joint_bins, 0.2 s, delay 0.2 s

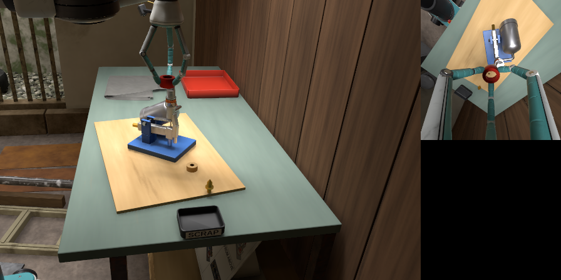R joints 93 19 -86 71 -90 95 -137, 591 4 252, 1 0 -100, 99 17 1, 35, tips 0 -24 198, 21 13 199, -20 12 198. Torso joints 452. Camera 403 -923 562, 29 84 -46, 95 -30 5

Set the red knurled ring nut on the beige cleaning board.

117 139 123 140 120 117 129 30 128 128 128 128 128 128 128 128 128 128
